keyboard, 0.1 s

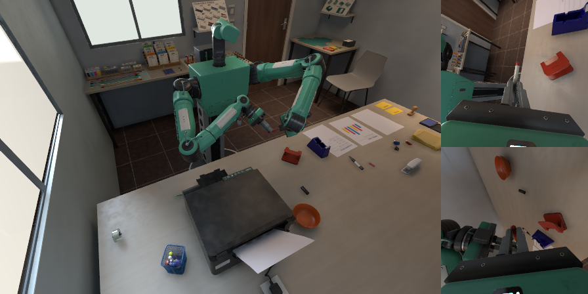R 247 655 862, 71 52 -47, -26 82 51, 10. L 332 653 889, 8 65 76, 32 70 -64, 8. Base. Camera 927, -1 67 75, 100 2 0

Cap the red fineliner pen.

R> d3 w2 x10 L> a3 s1 x1
